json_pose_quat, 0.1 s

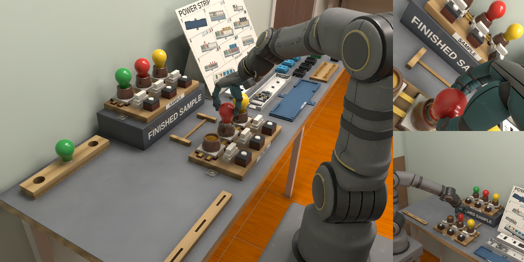R 400 -192 103, 0 0 -100, 99 -13 0, 37, tips 12 14 104, 20 64 105, 5 64 105. Base. Camera 26 560 578, 44 -71 -54, -85 -53 0
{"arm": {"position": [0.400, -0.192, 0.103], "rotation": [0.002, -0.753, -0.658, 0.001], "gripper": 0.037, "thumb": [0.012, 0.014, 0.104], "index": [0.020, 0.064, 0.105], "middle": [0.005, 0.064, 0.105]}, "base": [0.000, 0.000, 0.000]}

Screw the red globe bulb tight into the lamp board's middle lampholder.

{"arm": {"position": [0.400, -0.193, 0.101], "rotation": [-0.003, -0.878, -0.479, 0.001], "gripper": 0.022, "thumb": [0.014, 0.032, 0.101], "index": [0.019, 0.055, 0.104], "middle": [0.005, 0.056, 0.104]}}
